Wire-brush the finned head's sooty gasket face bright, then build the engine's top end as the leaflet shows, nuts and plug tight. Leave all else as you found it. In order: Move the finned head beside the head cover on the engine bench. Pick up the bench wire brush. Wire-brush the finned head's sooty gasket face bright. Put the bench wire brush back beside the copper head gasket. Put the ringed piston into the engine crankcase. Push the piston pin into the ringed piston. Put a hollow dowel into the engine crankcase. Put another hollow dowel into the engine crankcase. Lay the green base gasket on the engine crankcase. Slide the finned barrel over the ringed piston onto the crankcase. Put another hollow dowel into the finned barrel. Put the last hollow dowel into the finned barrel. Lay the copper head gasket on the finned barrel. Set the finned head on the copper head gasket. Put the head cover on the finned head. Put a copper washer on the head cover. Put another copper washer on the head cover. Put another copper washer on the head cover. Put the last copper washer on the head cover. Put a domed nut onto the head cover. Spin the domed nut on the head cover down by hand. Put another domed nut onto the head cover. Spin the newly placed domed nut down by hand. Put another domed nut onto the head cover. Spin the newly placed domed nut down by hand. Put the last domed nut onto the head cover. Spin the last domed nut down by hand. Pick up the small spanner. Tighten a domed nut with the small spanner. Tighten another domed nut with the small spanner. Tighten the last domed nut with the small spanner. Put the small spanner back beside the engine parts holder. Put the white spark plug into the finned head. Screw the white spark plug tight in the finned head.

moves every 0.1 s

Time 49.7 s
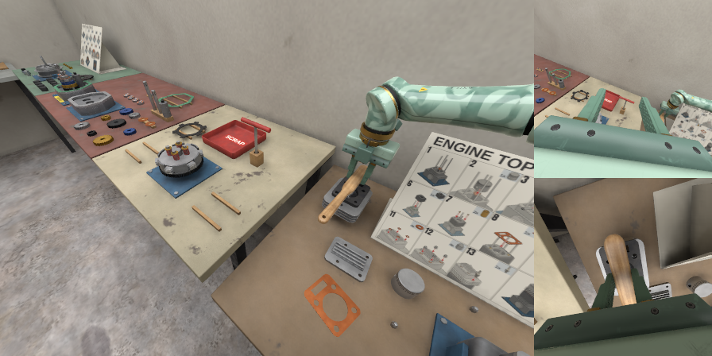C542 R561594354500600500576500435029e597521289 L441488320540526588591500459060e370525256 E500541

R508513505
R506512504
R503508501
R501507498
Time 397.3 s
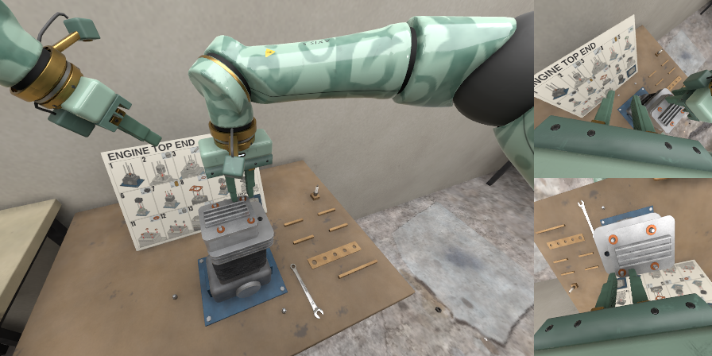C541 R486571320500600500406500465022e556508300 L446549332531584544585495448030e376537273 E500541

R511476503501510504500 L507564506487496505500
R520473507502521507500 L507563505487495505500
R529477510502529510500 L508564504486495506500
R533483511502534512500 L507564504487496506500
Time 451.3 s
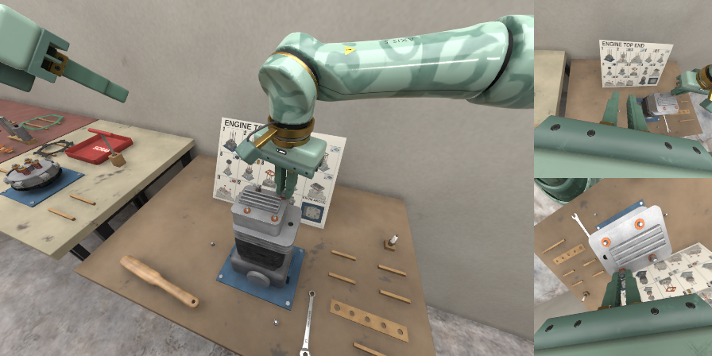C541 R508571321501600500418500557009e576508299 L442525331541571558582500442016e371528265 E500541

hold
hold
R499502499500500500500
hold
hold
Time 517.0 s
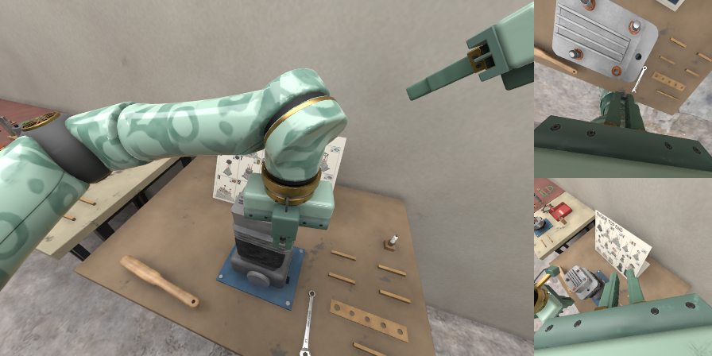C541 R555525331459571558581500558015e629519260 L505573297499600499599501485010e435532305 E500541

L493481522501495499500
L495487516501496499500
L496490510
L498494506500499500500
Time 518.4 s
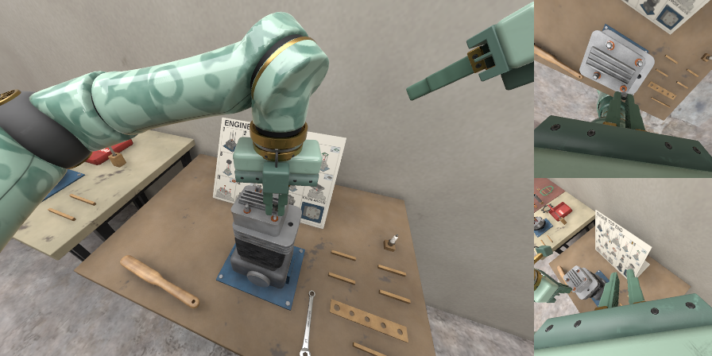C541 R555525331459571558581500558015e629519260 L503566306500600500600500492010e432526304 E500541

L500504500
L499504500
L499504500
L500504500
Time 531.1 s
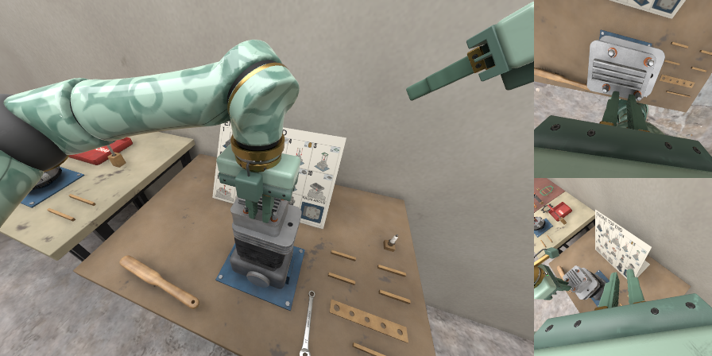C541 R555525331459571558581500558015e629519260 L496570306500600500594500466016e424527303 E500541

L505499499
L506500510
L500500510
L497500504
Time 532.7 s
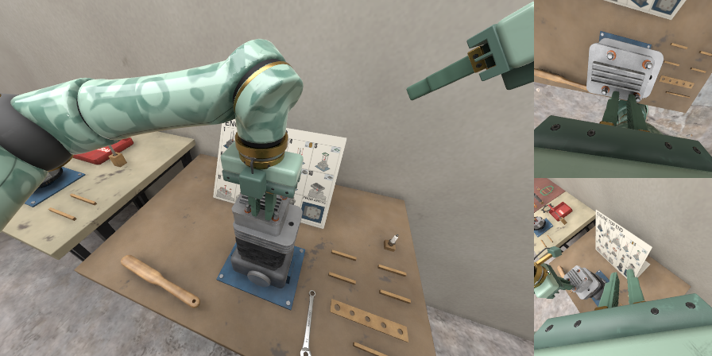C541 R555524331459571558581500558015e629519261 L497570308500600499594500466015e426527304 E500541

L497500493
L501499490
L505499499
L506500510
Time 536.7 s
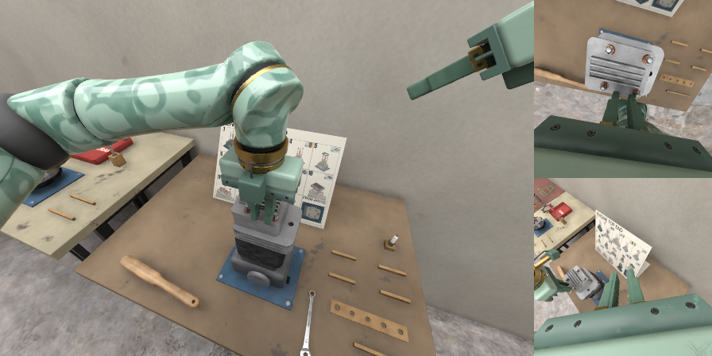C541 R555524331459571558581500558015e629519261 L497571306499600499594500466015e426526304 E500541

L501500508
L496500505
L498500499
L500500495e499504500
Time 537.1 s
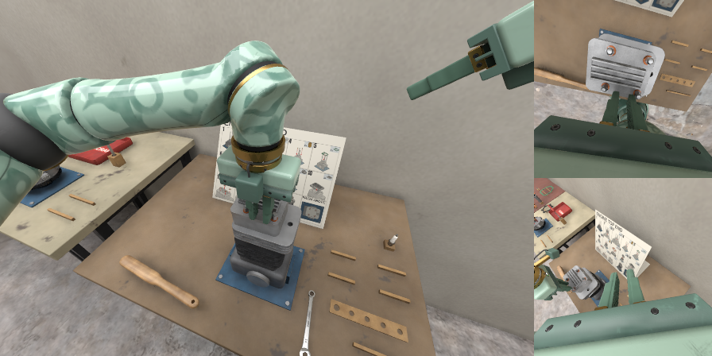C541 R555525331459571558581500558015e629519260 L496571306500600499594500466015e425526303 E500541

L501499494e502505501
L501499496e502504501
Le499500500
hold
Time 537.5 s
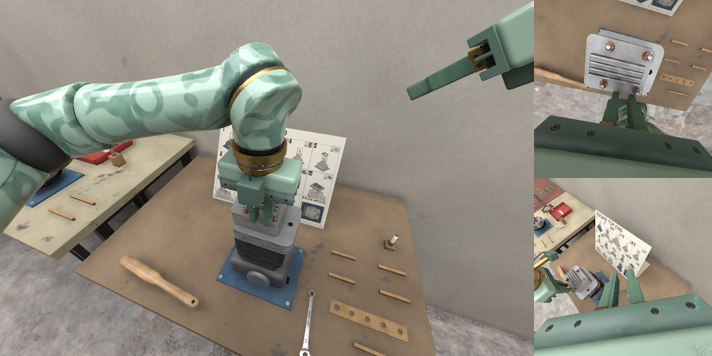C541 R555525331459571558581500558015e629519260 L497571305500600500594500466016e425528303 E500541

hold
L503500506
L505500513
L500500509
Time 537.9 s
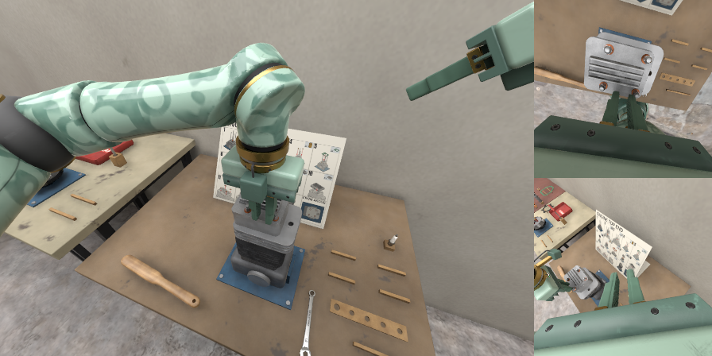C541 R555524331459571558581499558015e629519261 L498571307499600498594500465016e427527304 E500541

L496500505
L497500500
L500500497
L504500502
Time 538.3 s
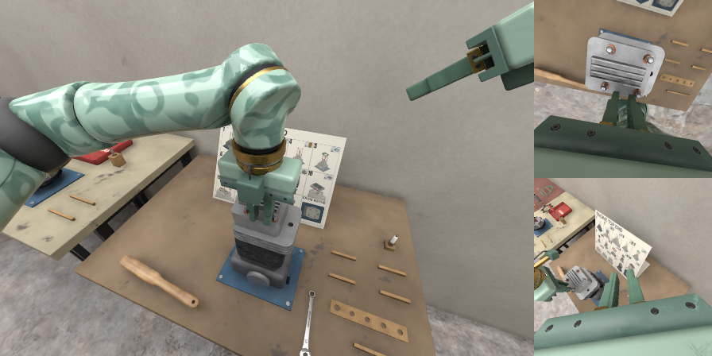C541 R555525331459571558581500558015e629519260 L497571306500600499594500466016e425527303 E500541

L506499509
L500499509
L496499505
L498499500
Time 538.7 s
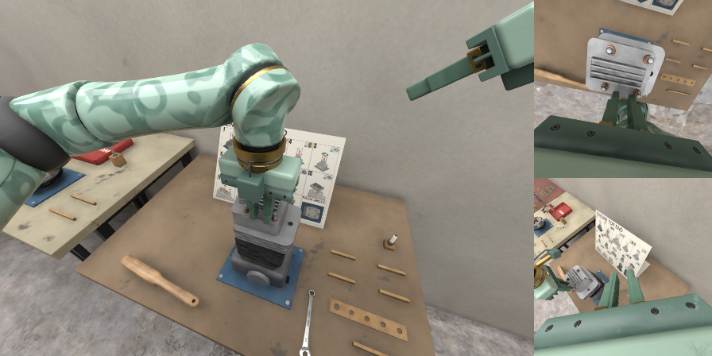C541 R555525331459571558581500558015e628519261 L496571307500600499594500465016e425527304 E500541

L501499497
L504499501
L505499507
L501500506
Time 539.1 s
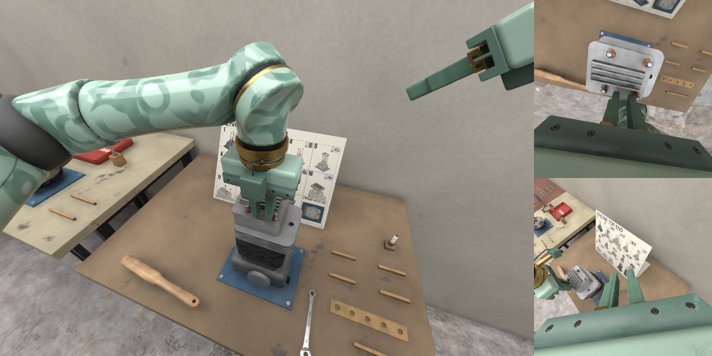C541 R555525331459571558581500558015e629519261 L497571308499600499594500466015e426527304 E500541

L497500500
L497500493
L501499491
L505499499
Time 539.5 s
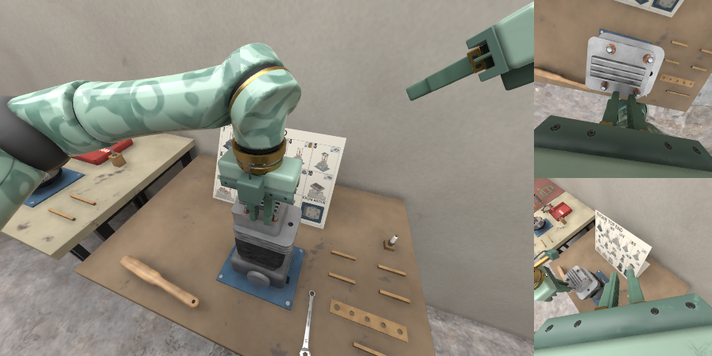C541 R555525331459571558581500558015e629519260 L497571306500600500594500466016e425527303 E500541

L506500510
L500500509
L496500505
L497500500
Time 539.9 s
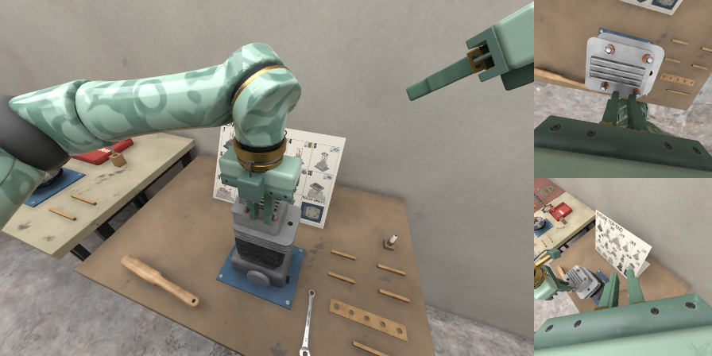C541 R555525331459571558581500558015e628519261 L497571307499600498594500465016e425527304 E500541

L500500497
L504500502
L506500510
L500500509
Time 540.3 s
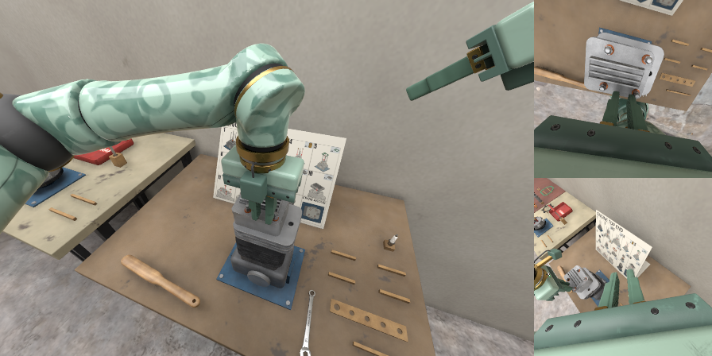C541 R555524331459571558581499558015e629519261 L498571307499600498594500465016e426527305 E500541

L496500505
L497500500
L501500497
L505499501
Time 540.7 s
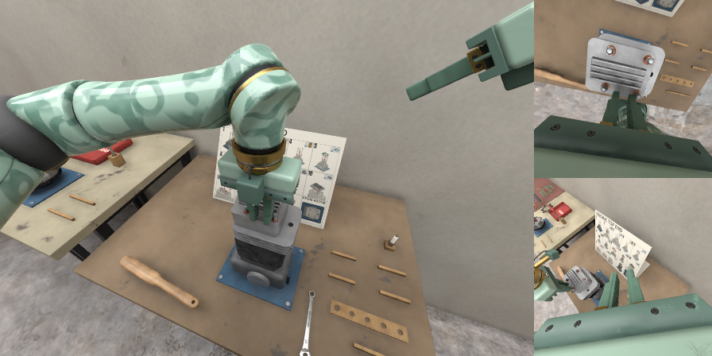C541 R555525331459571558581500558015e629519260 L497571306500600499594500466014e425527303 E500541

L506499508
L502499507
L497500501
L497500493
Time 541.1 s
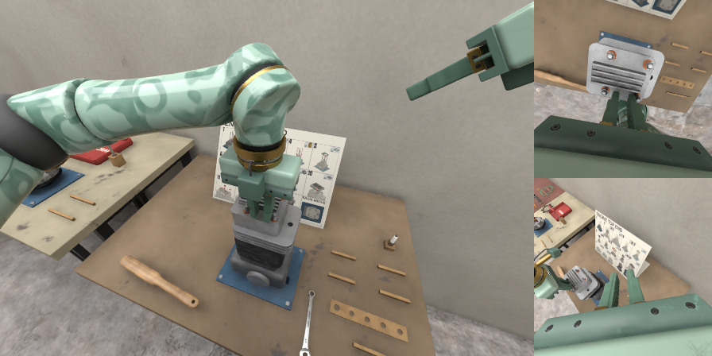C541 R555525331459571558581500558015e628519260 L496571307500600499594500466016e425526303 E500541

L500499490
L504499499e504503501
L506500510e506504502
L500500509e499501500
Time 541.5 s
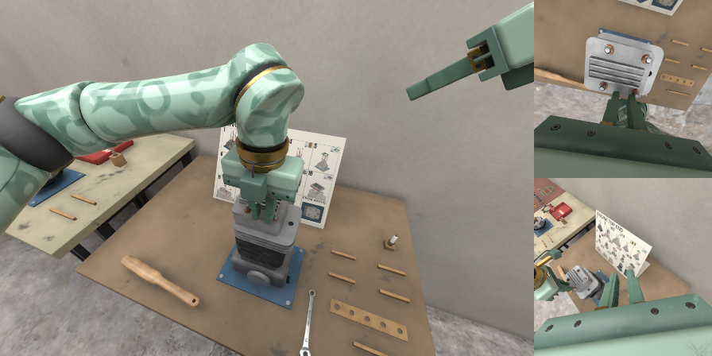C541 R555524331459571558581500558015e629519261 L497571307499600498594500465015e426528304 E500541

L496500505
L497500500
L501500497
L505500501
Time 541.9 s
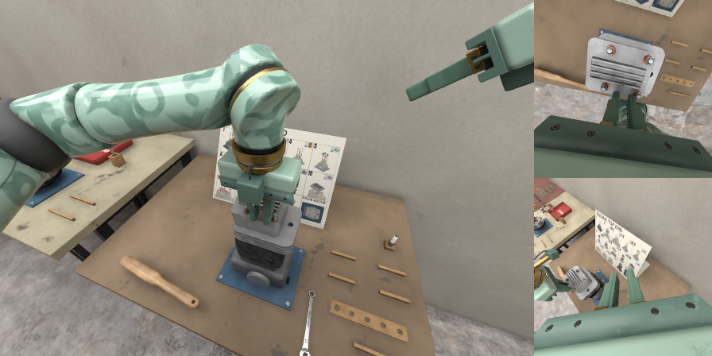C541 R555525331459571558581500558015e629519260 L497571306500600499594500466015e425528303 E500541

L506499508
L501499508
L497500504
L498500499
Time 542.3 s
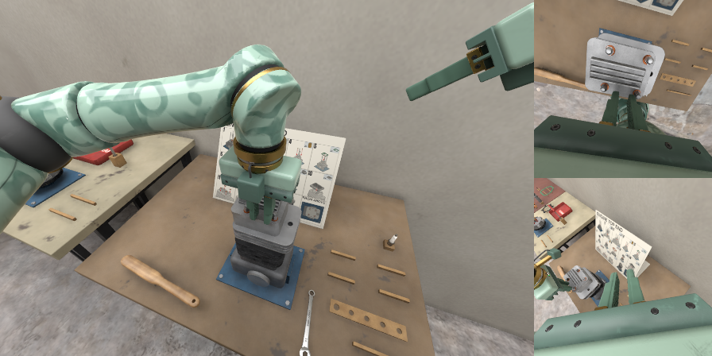C541 R555525331459571558581500558015e628519261 L496571307500600499594500465016e425527304 E500541

L501500496
L504499503
L505499510
L500499509
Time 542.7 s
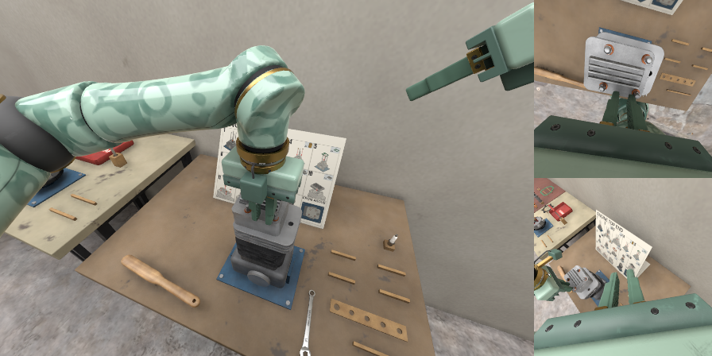C541 R555525331459571558581499558015e629519261 L497572307499600498594500465016e426527305 E500541

L496499505
L497499500
L501499497
L505499501
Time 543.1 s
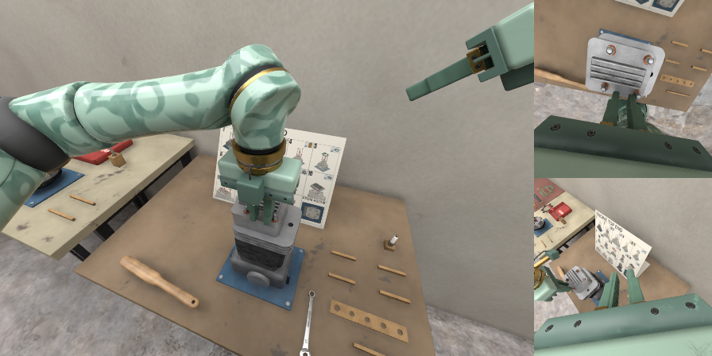C541 R555525331459571558581500558015e629519260 L497571306500600499594500466015e425527303 E500541

L506499508
L501500508
L497500504
L498500499
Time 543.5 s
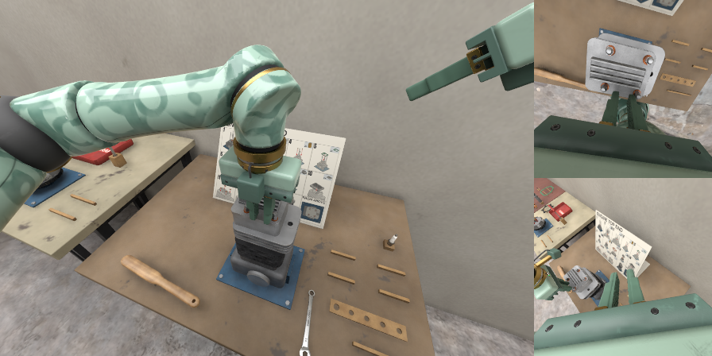C541 R555525331459571558581500558015e628519261 L496571307499600499594500465016e425527304 E500541

L500500495
L501500495
L501499496
hold
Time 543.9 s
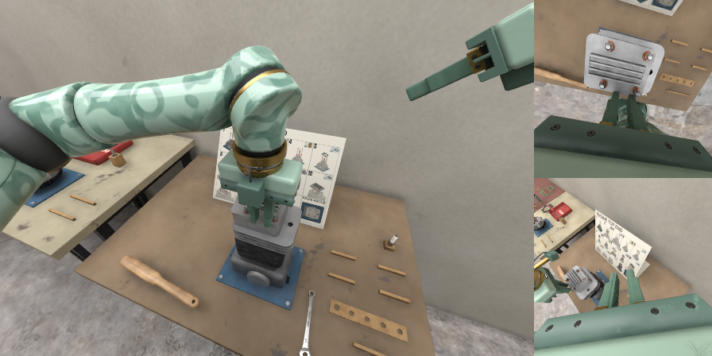C541 R555525331459571558581500558015e629519260 L497571305500600500594500466016e425527303 E500541

hold
R495509494498493495500 L500492499
R491521488497485489505 L498483498501500499500
R488539484497478484500 L488475503504502497500
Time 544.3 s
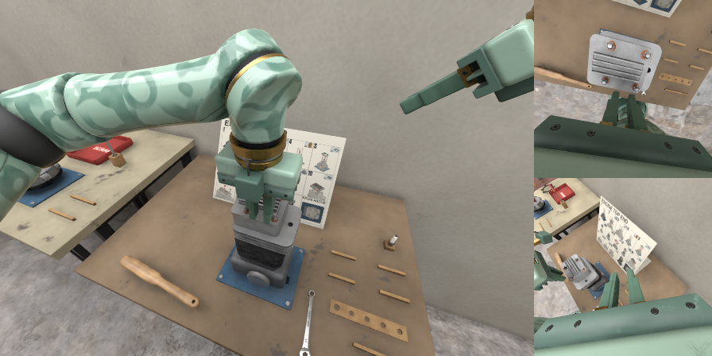C541 R554529329459575552575495566015e628519261 L497568305500600500594500466016e425525303 E500541

R487554481498473481509 L476470509508503495500
R486562480499469481500 L463472516512504492500e454493485
R487563481501468482504 L455476521515506490500
R489562482503468482500 L451480523517507490500
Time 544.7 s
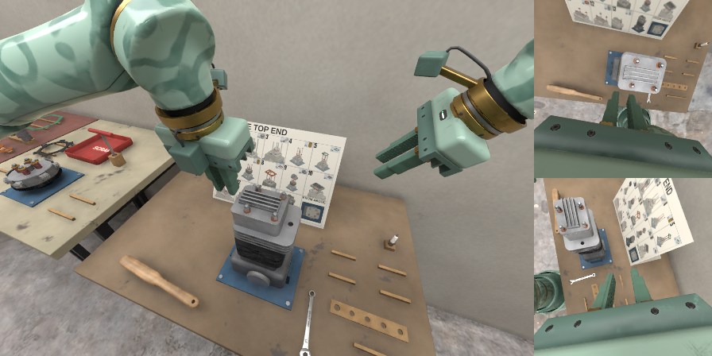C541 R548556320462587533531479593028e628524263 L480555312514597519591495458016e406522296 E500541

R490561482505467482500e496509509 L450480523518506490500
R491561482506466483500e495509510 L450480522519506491500
R491560482506465483500 L450480523519506491500
R490560482506465483500 L450480523519505492500
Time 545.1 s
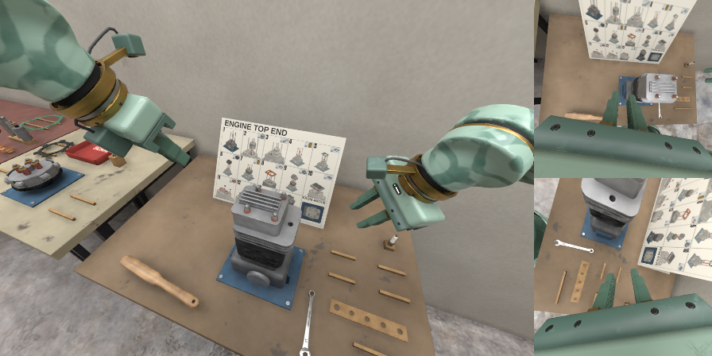C541 R544583312471593523476469592028e626529268 L459547322530586542586496449016e382527280 E500541

R490560482506465483500 L451480523518505492500
R488559481505465484500 L459483518515504494500
R486559479503465484500e476511532 L468486514512503495500
R483557478501467485500 L481491509508502497500
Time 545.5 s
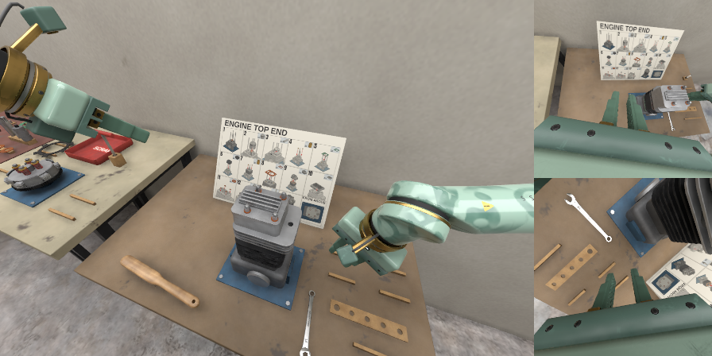C541 R539608304482597517428476565028e619535279 L443541329539572557583499444016e369533262 E500541

R481555476499469485500 L490496505504501498500
R480547476497475487500 L496499502502500499500
R480537477495481490500 L499499500
R482527480494487493500
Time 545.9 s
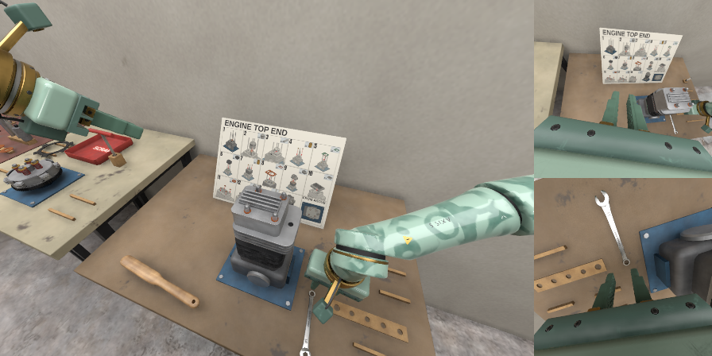C541 R531627294494600507407492537028e602541294 L442540330540570559582500443016e368534259 E500541

R484519484495491494500
R488513488496494496500
R491508491497497498500
R495505495497498499500
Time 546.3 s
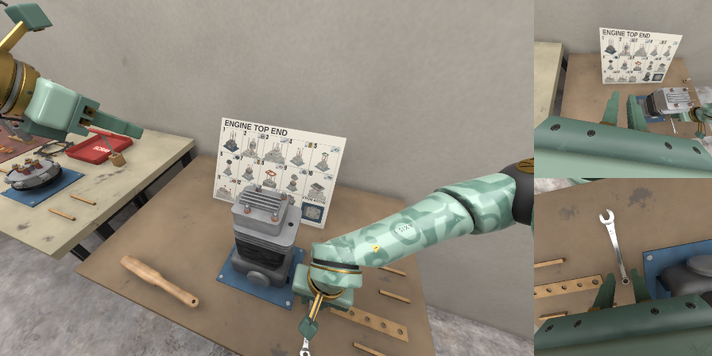C541 R526632290499600502404499530028e592545299 L442540330540570558582500443016e368534259 E500541

R497503497498499499500
R498501498
hold
R499500499
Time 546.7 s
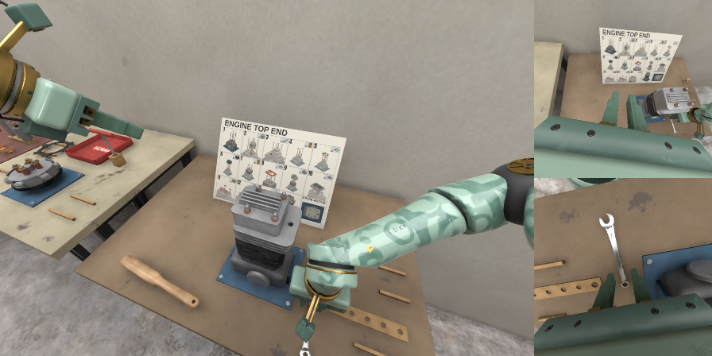C541 R525633289500600500404500529028e590546300 L442540330540570558582500443016e368534259 E500541

hold
hold
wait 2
R501500499
R501503498
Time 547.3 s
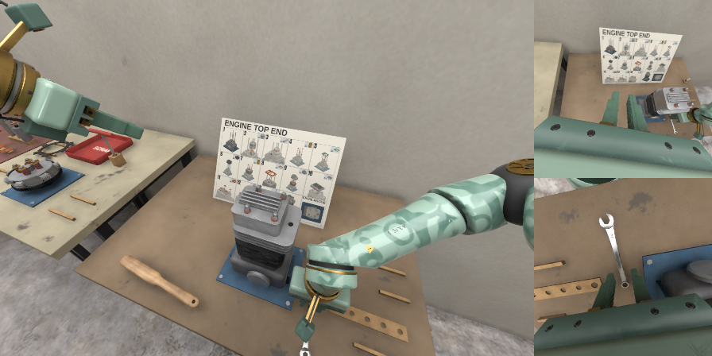C541 R525633289500600500404500529028e590546300 L442540330540570558582500443016e368534259 E500541

R500504497
R500505497
R500505497499499500500
R501505497
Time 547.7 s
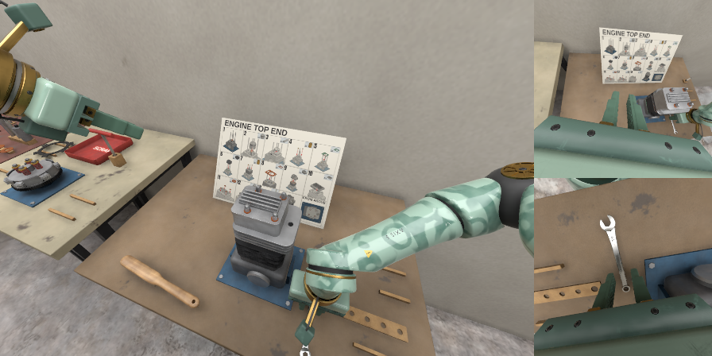C541 R525635287500600499404500528028e589548300 L442540330540570558582500443016e368534259 E500541

R501505497
R501505497
R500504498
R500504499
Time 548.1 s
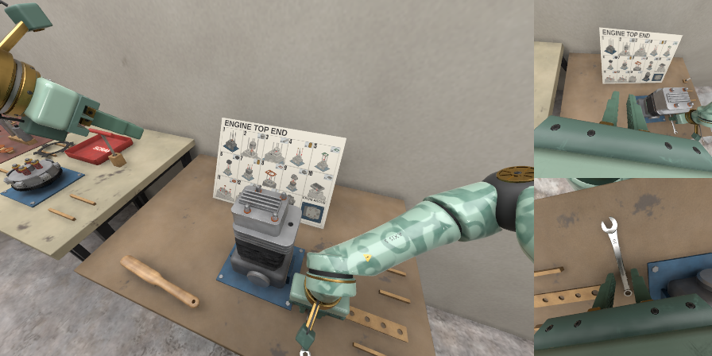C541 R526637287500600499404500528028e589549300 L442540330540570558582500443016e368534259 E500541

R500504500
R500504500
R500504500
R500504500
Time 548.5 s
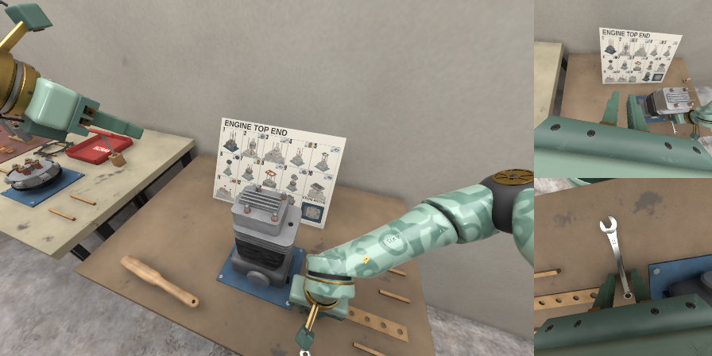C541 R526639287500600499404500528028e589551299 L442540330540570558582500443016e368534259 E500541

R500503499
R500502499
R500500500
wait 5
R500500499
R500500499500500500472
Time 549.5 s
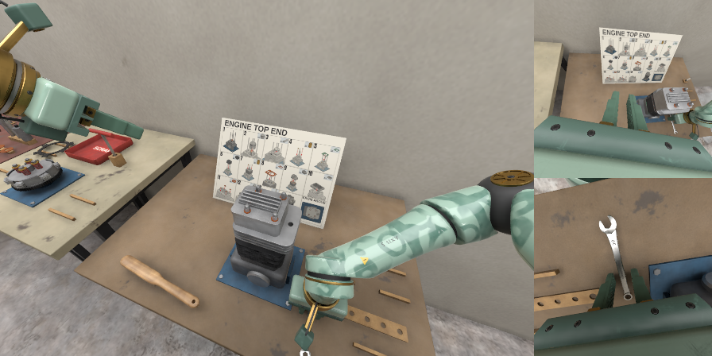C541 R525640287500600499404500528028e589551300 L442540330540570558582500443016e368534259 E500541

hold
hold
hold
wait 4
R500492500
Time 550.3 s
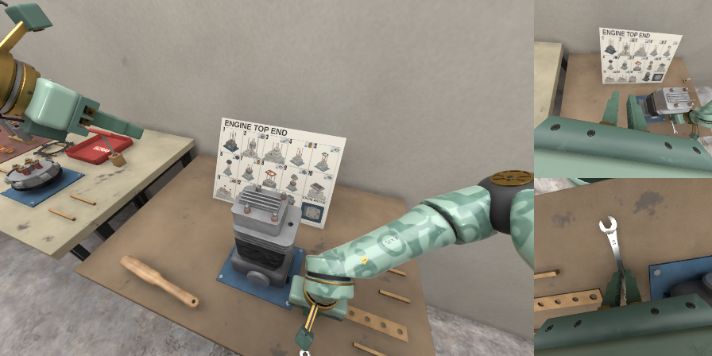C541 R525640287500600499404500528010e589551300 L442540330540570558582500443016e368534259 E500541

R501484500500501501500
R506476501500504504500
R513471502499507509500
R521467503497512515500
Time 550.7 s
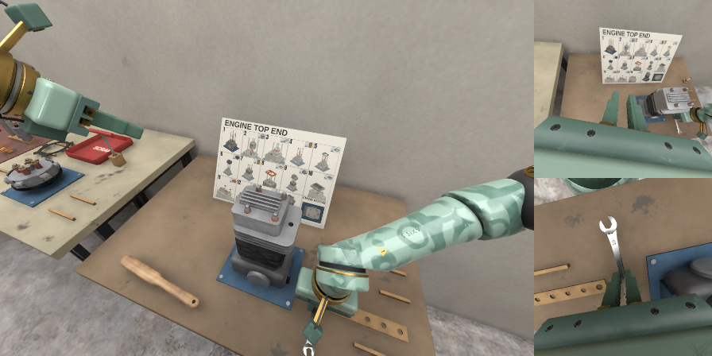C541 R528631287494600499406495533010e597546296 L442540330540570558582500443016e368534259 E500541

R526463505496516520500
R529461506494518523500
R529461506493519523500
R526464506491518522500
